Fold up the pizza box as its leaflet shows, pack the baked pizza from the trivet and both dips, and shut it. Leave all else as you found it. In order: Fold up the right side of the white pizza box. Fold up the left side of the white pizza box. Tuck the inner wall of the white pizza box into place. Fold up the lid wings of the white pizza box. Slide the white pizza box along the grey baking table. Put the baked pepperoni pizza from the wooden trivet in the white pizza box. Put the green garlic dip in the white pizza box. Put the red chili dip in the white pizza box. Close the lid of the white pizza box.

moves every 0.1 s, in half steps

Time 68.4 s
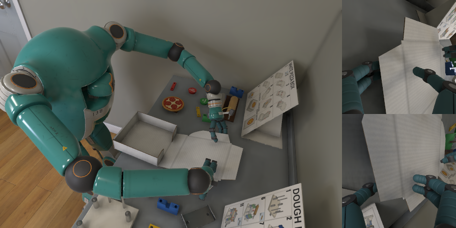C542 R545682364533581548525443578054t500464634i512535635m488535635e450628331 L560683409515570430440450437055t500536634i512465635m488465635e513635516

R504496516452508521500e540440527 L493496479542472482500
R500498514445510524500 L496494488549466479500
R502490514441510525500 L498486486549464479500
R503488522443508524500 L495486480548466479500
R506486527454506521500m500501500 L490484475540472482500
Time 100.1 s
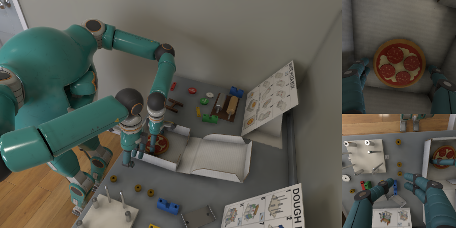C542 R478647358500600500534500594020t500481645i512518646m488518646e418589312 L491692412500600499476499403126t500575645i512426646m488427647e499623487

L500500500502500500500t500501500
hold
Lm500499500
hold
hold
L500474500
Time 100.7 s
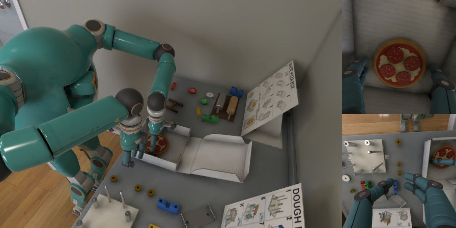C542 R478647358500600500534500594020t500481645i512518646m488518646e418589312 L491692412500600500476500403126t500576645i512425646m488425646e499623487

L500444500
L500418502
L505408505t500495501i500503501m500505501
L522416527t500487501i500511501m500513501
L542438553500498502500t500488500i500512501m500513501e504456556
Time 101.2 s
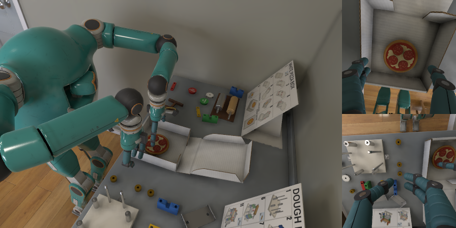C542 R478647358500600500534500594020t500481645i512518646m488518646e418589312 L493672414501600500476500403123t500570646i512429647m488431647e501612490

L559468574500494502500t500491499i500511500m500511499
L571490589500494500500t500494499i500510499m500510499
L576500596500494500500t500495499i500510499m500510499
L577500598500494500500t500494500i500511500m500512500
L576500596500494500500t500494500i500512500m500511500
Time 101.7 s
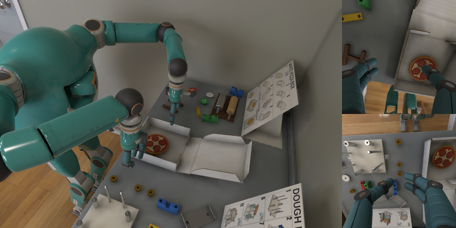C542 R478647358500600500534500594020t500481645i512518646m488518646e418589312 L512668437500600500482500402092t500557645i512447646m488449646e498607512

L576500596502494500500t500492500i500506500m500506500
L576500596502494500500t500492500i500505500m500504500
L576500596502494500500t500491500i500503500
L576502596500494500500t500501500i500504500m500504500
L576500596500494498500t500501500i500502500m500501500
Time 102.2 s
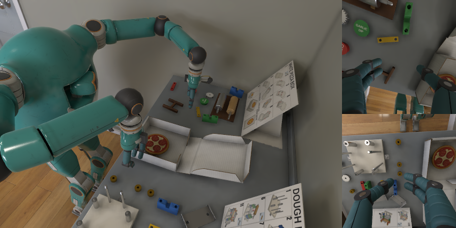C542 R478647358500600500534500594020t500481645i512518646m488518646e418589312 L533668462499600500487500401074t500547646i512456647m488457646e493606527

L576500596502494498500t500497500
L576500596502494500500t500497500i500502500m500502500
L574504592500494500500t500497500i500499500m500499500
L567510583500494500500t500498500i500502500m500501500
L542528555i500499500m500499500
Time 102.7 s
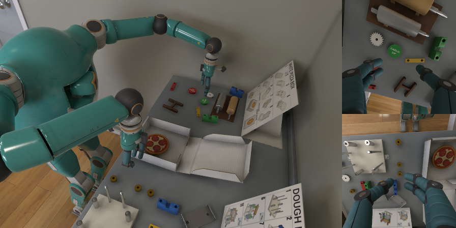C542 R478647358500600500534500594020t500481645i512518646m488518646e418589312 L554669487499600499493499400071t500545646i512457647m488458646e492606530

L517542522
L505532503502500498500
hold
hold
hold
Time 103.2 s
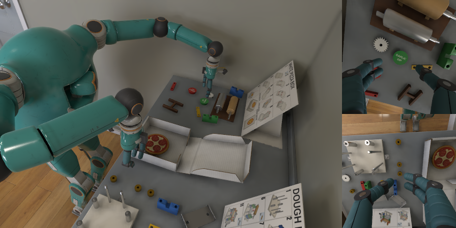C542 R478647358500600500534500594020t500481645i512518646m488518646e418589312 L556675490500600500493500400070t500545646i512457647m488457646e492609529

L500526498
L499552496
L497564494e503522492
L499558496
L499550496
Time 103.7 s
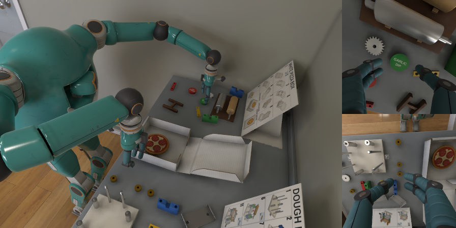C542 R478647358500600500534500594020t500481645i512518646m488518646e418589312 L556687489500600500493500400070t500545646i512457647m488457646e493614527

L500542498
L500524500
hold
hold
Lt500496500i500504500m500504500
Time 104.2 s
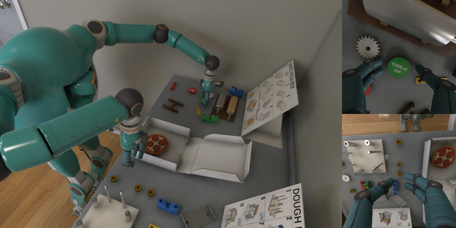C542 R478647358500600500534500594020t500481645i512518646m488518646e418589312 L556693488500600500493500400070t500544646i512457647m488457646e493617526

Lt500495500i500505500m500505500
Lt500495500i500505500m500505500
Lt500495500i500505500m500505500
Lt500495500i500505500m500505500
Lt500495500i500505500m500505500
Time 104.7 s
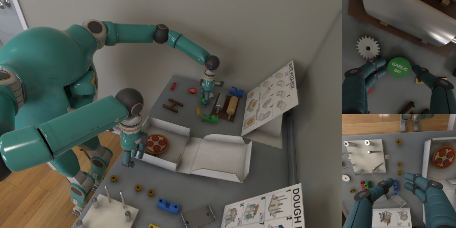C542 R478647358500600500534500594020t500481645i512518646m488518646e418589312 L556693488500600500493500400055t500537646i512464647m488465646e493617526

Lt500495500i500505500m500505500
Lt500495500i500505500m500505500
Lt500495500i500505500m500505500
Lt500495500i500505500m500505500
Lt500499500i500505500m500499500
Lt500497499i500501499m500502499
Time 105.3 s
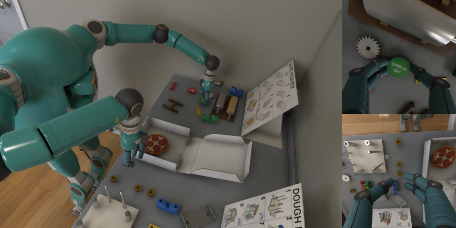C542 R478647358500600500534500594020t500481645i512518646m488518646e418589312 L556693488500600500493500400044t500531646i512470647m488470647e493617526

Lt500496499
Li500502500m500503500
hold
Li500503500
hold
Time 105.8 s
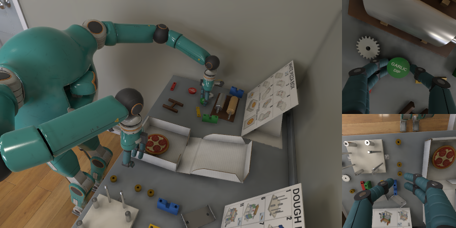C542 R478647358500600500534500594020t500481645i512518646m488518646e418589312 L556693488500600500493500400044t500531646i512470647m488470647e493617526

L500496500
L500474500
L500448500
L500428500
L499422496
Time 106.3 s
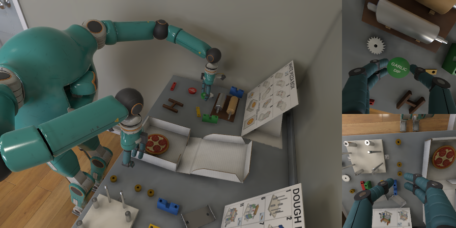C542 R478647358500600500534500594020t500481645i512518646m488518646e418589312 L556681489500600500493500400044t500531646i512470647m488470647e492612528

L494420489500498500500
L486428474
L475446449500494500500
L463468426500492500500
L457482413500492500500
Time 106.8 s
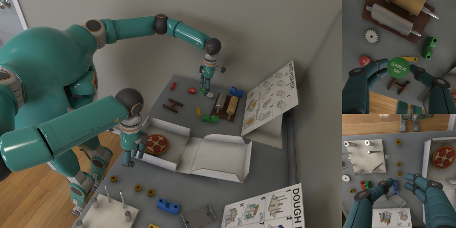C542 R478647358500600500534500594020t500481645i512518646m488518646e418589312 L549666476501600500498500400044t500531646i512470647m488470647e493605528

L454488408498490502500
L454492408498490502500
L452496408500490500500
L452500408500490500500
L452502408498490500500e517500451
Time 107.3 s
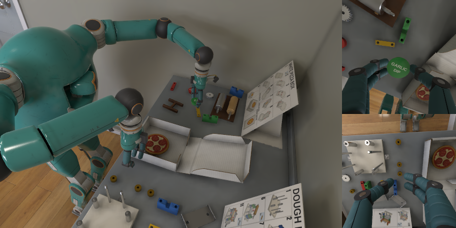C542 R478647358500600500534500594020t500481645i512518646m488518646e418589312 L537665454500600500506500400044t500531646i512470647m488470647e497606518

L455506410498490500500
L454510408500490500500
L452514408500492502500
L453518410498492500500
L455520411498490500500
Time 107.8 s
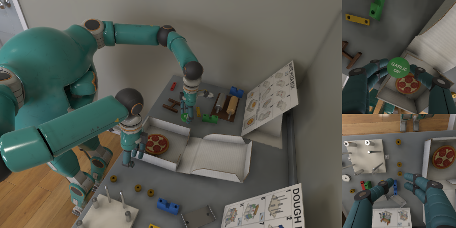C542 R478647358500600500534500594020t500481645i512518646m488518646e418589312 L523668427500600500516500401044t500531646i512470647m488470647e500608502

L456518415498490500500
L463514426500492500500
L472512445500494500500
L486506470
hold
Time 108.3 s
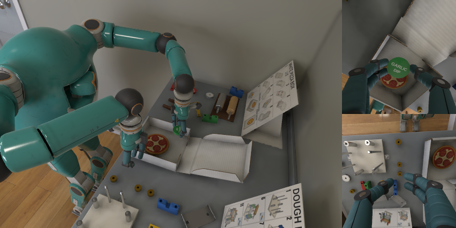C542 R478647358500600500534500594020t500481645i512518646m488518646e418589312 L515671413500600500521500402044t500531646i512470647m488470647e501611488

L500500500
hold
hold
hold
L500520500
L500542500
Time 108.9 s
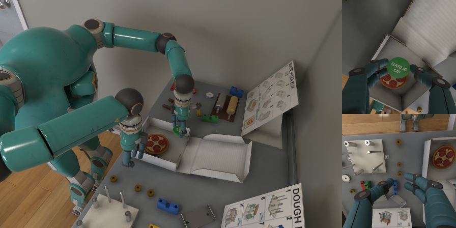C542 R478647358500600500534500594020t500481645i512518646m488518646e418589312 L515673413500600500521500402044t500531646i512470647m488470647e501611488

L500558500
L502562500
L500556502
L500542500
L500536500
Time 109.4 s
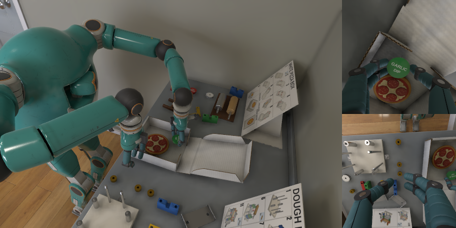C542 R478647358500600500534500594020t500481645i512518646m488518646e418589312 L515687413500600500521500402044t500531646i512470647m488470647e500619487

L500532500t500498500m500502500
L500520502t500499500i500501500m500501500
L500506500t500501500i500499500m500499500
Lt500502500i500497500m500497500
Lt500503500i500496500m500496500
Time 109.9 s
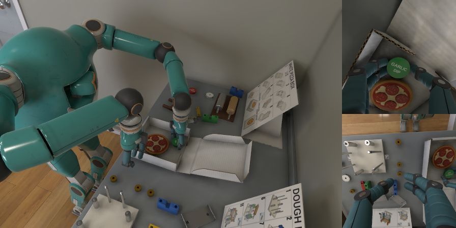C542 R478647358500600500534500594020t500481645i512518646m488518646e418589312 L515692413500600500521500402047t500533646i512468647m488468647e499621486

Lt500504500i500495500m500495500
Lt500507500i500493500m500494500
Li500495500
hold
hold
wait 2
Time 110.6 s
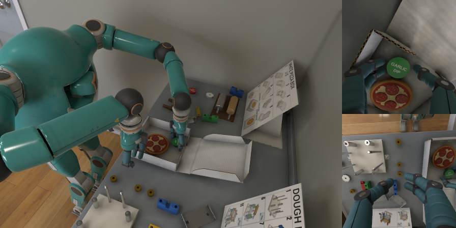C542 R478647358500600500534500594020t500481645i512518646m488518646e418589312 L515692413500600500521500402061t500540646i512462647m488462647e499621486

L500476500
L500450500
L500426500
L501416506t500504500i500496500m500496500
L505416523500502500500t500505500i500495500m500495500
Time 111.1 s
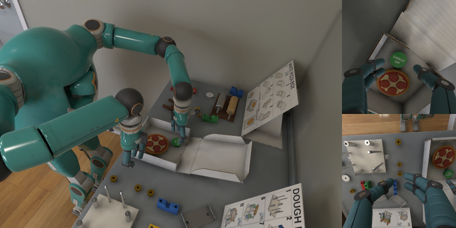C542 R478647358500600500534500594020t500481645i512518646m488518646e418589312 L515677413500600500521500402062t500541646i512461647m488461647e500614488

L511432551500504500500
L519462578502506500500
L524486600502508500500
L528498609500508500500
L528500611500508502500
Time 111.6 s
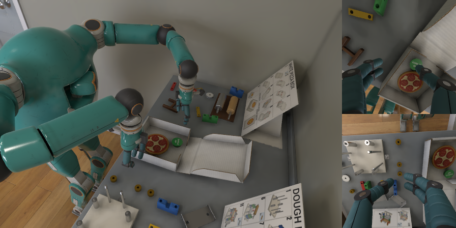C542 R478647358500600500534500594020t500481645i512518646m488518646e418589312 L521668435501600500516500401070t500544646i512457647m488457647e499608508

L528500611502510502500
L528500609502510500500
L528500611500510500500e467480581
L526502613500508500500
L526500611502508500500
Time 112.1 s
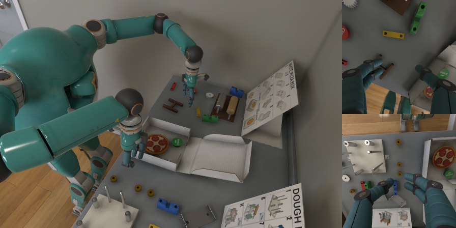C542 R478647358500600500534500594020t500481645i512518646m488518646e418589312 L529668465500600500507500400070t500544646i512457647m488457647e491604531

L528500611502510500500
L528500611500510500500
L526500611500508500500
L526500611502508500500
L528500609502508500500
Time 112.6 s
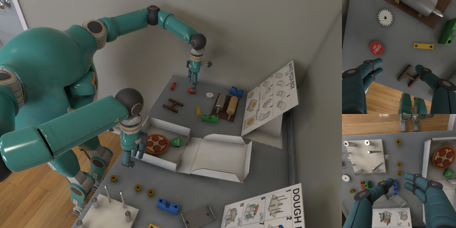C542 R478647358500600500534500594020t500481645i512518646m488518646e418589312 L537668494500600500499500400070t500544646i512457647m488457647e481601545

L527506605502508500500
L524514594500508500500
L514530559500506500500
L505538523
L501530504
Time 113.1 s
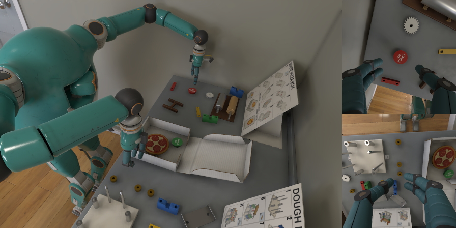C542 R478647358500600500534500594020t500481645i512518646m488518646e418589312 L542674513500600499493499400070t500544646i512457647m488457647e477601550

hold
hold
hold
L499526496
L499552492
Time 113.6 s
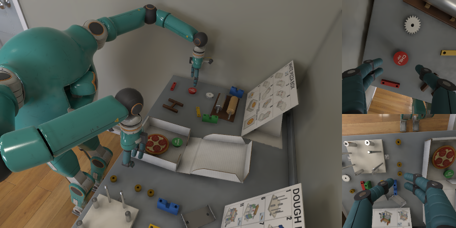C542 R478647358500600500534500594020t500481645i512518646m488518646e418589312 L542676513500600500494500400070t500544646i512457647m488457647e477602550

L497564492e511520490
L497558496
L500550498
L498544498
L500524498
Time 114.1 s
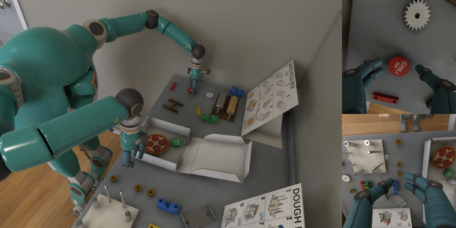C542 R478647358500600500534500594020t500481645i512518646m488518646e418589312 L541692512500600500494500400070t500544646i512457647m488457647e479608548

L500506500
hold
Lt500496500i500504500m500504500
Lt500495500i500505500m500505500
Li500505500
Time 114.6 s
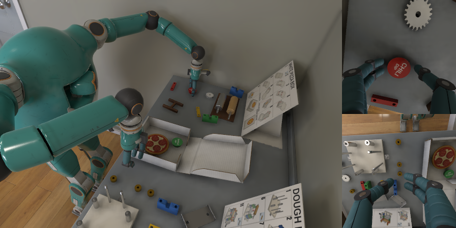C542 R478647358500600500534500594020t500481645i512518646m488518646e418589312 L541693512500600500494500400063t500541646i512461647m488461647e479608548

Lt500495500i500505500m500505500
Lt500495500i500505500m500505500
Lt500495500i500505500m500505500
Lt500495500i500505500m500505500
Lt500495500i500505500m500505500
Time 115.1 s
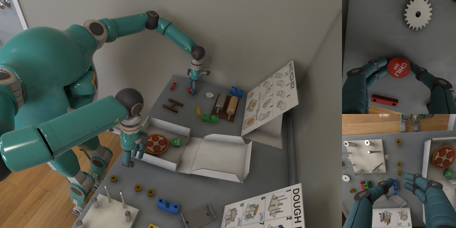C542 R478647358500600500534500594020t500481645i512518646m488518646e418589312 L541693512500600500494500400049t500534646i512467647m488467647e479608548

Lt500494500i500505500m500506500
Lt500494500i500506500m500506500
Lt500499500i500506500m500501500
Lt500496499i500502499m500503499
hold
hold
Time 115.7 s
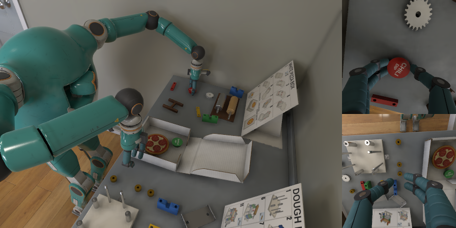C542 R478647358500600500534500594020t500481645i512518646m488518646e418589312 L541693512500600500494500400044t500531646i512471647m488470647e479608548

L500476500
L500452500
L500432500
L500426498
L499422492500502500500
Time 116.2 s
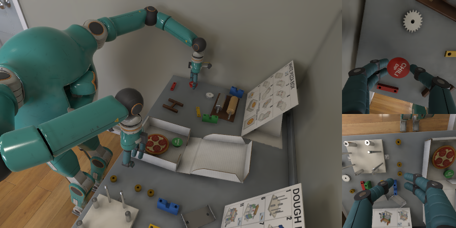C542 R478647358500600500534500594020t500481645i512518646m488518646e418589312 L541680512501600500494500400044t500531646i512470646m488470647e478603549

L495426480500504502500
L488444457500508502500
L482464432500514500500
L480480414500518500500
L479488408500518500500
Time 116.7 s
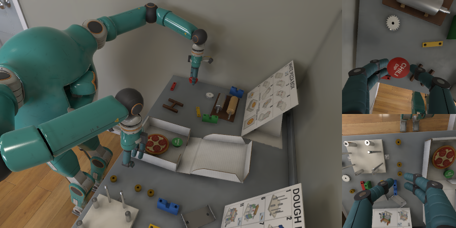C542 R478647358500600500534500594020t500481645i512518646m488518646e418589312 L538667499500600500484500401044t500531646i512470646m488470647e479600547

L476492404500518500500e529502465
L474494405500520502500
L474494407498520502500
L476496406498518500500
L476496404500518500500
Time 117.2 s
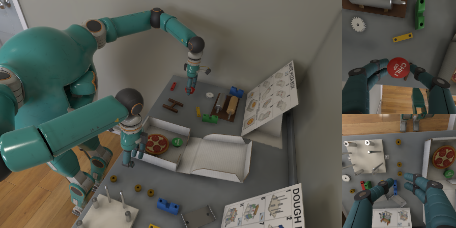C542 R478647358500600500534500594020t500481645i512518646m488518646e418589312 L531665473500600500467500406044t500531646i512470646m488470647e488602536

L476498404500520500500
L476502406500520500500
L474504407498518500500
L476504404498518500500
L476504406500520500500
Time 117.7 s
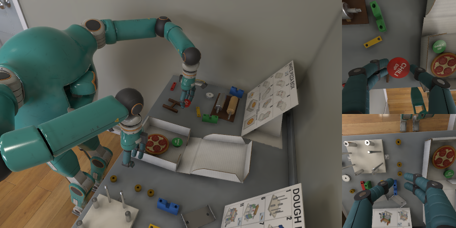C542 R478647358500600500534500594020t500481645i512518646m488518646e418589312 L524665448500600500450500413044t500531646i512470646m488470647e496606519

L474508407500520500500e523506424
L474510407500518500500e519506422
L476512406500518500500e515510419
L476510406498520500500
L474514407498520500500
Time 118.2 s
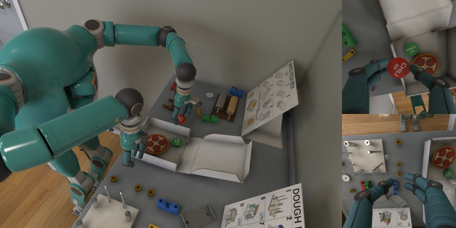C542 R478647358500600500534500594020t500481645i512518646m488518646e418589312 L516667423500600500435500424044t500531646i512470646m488470647e501608497

L476512406500518500500
L477514408500518500500
L477514412500518500500
L480512428498516500500
L484506446498512498500
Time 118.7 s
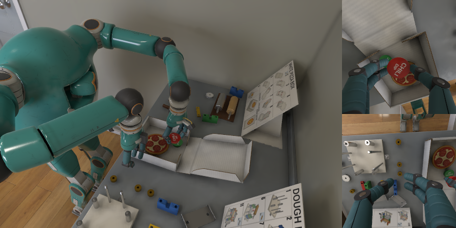C542 R478647358500600500534500594020t500481645i512518646m488518646e418589312 L510671400499600500423500436044t500531646i512470646m488470647e499611475

L492504471
hold
hold
hold
L500520500
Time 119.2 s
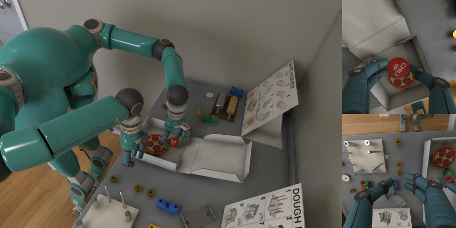C542 R478647358500600500534500594020t500481645i512518646m488518646e418589312 L509671396500600499422500438044t500531646i512470646m488470647e498611472

L500542500
L500558500
L502562500
L500554502502500500500
L500544500
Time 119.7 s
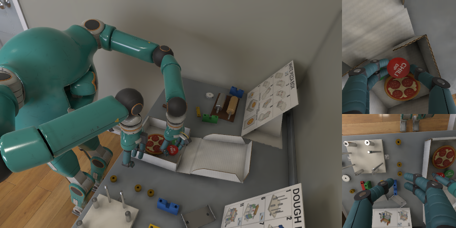C542 R478647358500600500534500594020t500481645i512518646m488518646e418589312 L509685396500600500422500438044t500531646i512470646m488470647e497618471

L500536500
L500532500t500497499i500501500
L500518500t500499500m500501500
L500506500t500501500i500499500m500499500
Lt500502500i500498500m500498500
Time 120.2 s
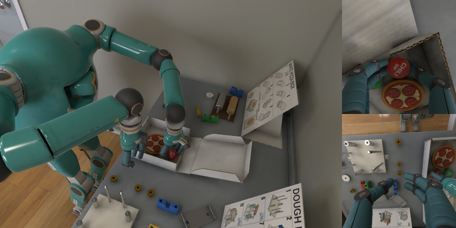C542 R478647358500600500534500594020t500481645i512518646m488518646e418589312 L509691396500600500422500438045t500532646i512470647m488469647e496622470

Lt500504500i500496500m500496500
Lt500505500i500495500m500495500
Lt500507500i500493500m500493500
hold
hold
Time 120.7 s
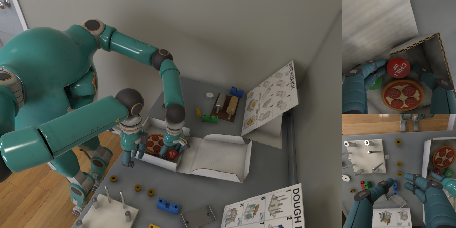C542 R478647358500600500534500594020t500481645i512518646m488518646e418589312 L509692396500600500422500438061t500540646i512462646m488462647e496622470

Lt500501500m500499500
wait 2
R521504505499500494500 L500476500
R544510510496500486500 L500450500t500504500i500495500m500496500
R565516515495500479500 L500426500t500512500i500487500m500487500
R581520519494498473500 L502412502498498502500t500520500i500480500m500480500
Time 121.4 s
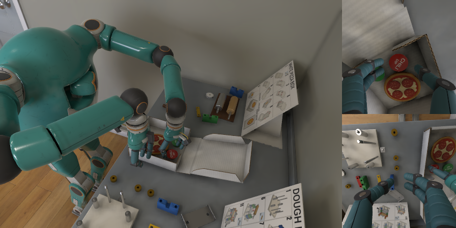C542 R487649359509600498534499594020t500481645i512518646m488518646e422591314 L509682396501600500422501438070t500544646i512457647m488457647e497617471

R592522521491498469500 L515406506493492505500t500525499i500479500m500475499
R594522521491498469500e540514529 L532416514485482508500t500516500i500483500
R594522521491498469500e538514529 L556442526474466514500t500510499i500489499m500490499
R594520521491500467500 L578466533462454520500t500505500
R594526523493500467500 L589486540457448522500
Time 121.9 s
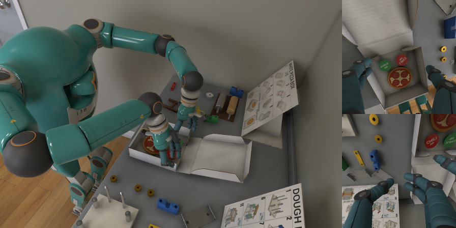C542 R510654364534594491532497595020t500481645i512518646m488518646e434596322 L518664399494599485435484425118t500568646i512434647m488433646e500611483

R596522523493498467500 L590482538456448520500t500501500i500499500
R594524521491498469500 L588484538456448520500t500499500
R592526519491498469500 L586486538456448520500
R579542513494500475500 L586486538456448520500
R561558505495500482500 L586486536456448520500
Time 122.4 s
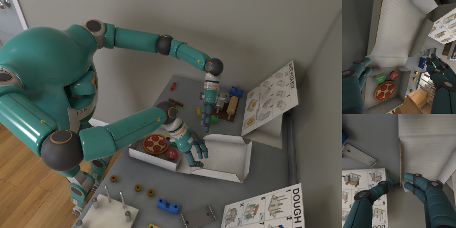C542 R537663370559579485530495595020t500481645i512518646m488518646e444605332 L544659408493579440488439422120t500569646i512432646m488432646e499619501

R540560498e518536524 L586486536457446522500
R522556497499500496500e510528515 L584488536457446522500
R514548496e506526511 L582488537456448520500
R509542495 L582488535456448518500
R506524497 L580494525460452518500
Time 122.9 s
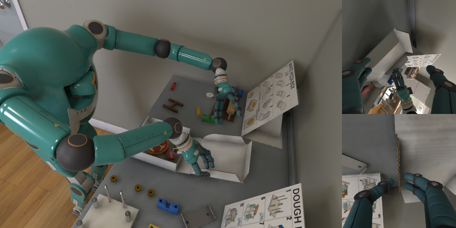C542 R544676369563576485530495595020t500481645i512518646m488518646e447614337 L568654417516550415535417458120t500569646i512432646m488432646e496629509

L575510514466458517500
L564530493477474511500
L551548476489486506500
L536548469
Rt500503500i500498500m500497500 L524542472
